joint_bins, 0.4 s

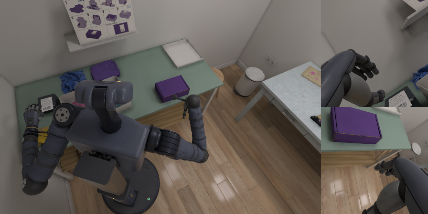R joints 14 36 0 134 39 -112 27, 415 -286 1043, -17 1 -99, 99 -1 -17, 96, tips 15 -12 123, 21 104 125, 4 106 125, -13 107 121, -28 104 102. L joints -64 8 54 109 5 28 45, 164 602 998, 72 38 -59, -52 -28 -81, 34, tips 15 -23 124, 21 -71 125, 4 -71 125, -12 -72 121, -28 -74 109. Torso joints 790. Base. Camera -200 -227 2001, 52 9 -85, 26 -96 6

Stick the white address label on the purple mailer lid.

127 128 129 128 129 128 128 254 128 128 128 128 128 128 128 128 128 128 128 128 128 128 128 145 129 117 103 123 143 117 89 128 128 128 128 128 128 128 128 128 128 128 128 128 128 128 128 128 128 128
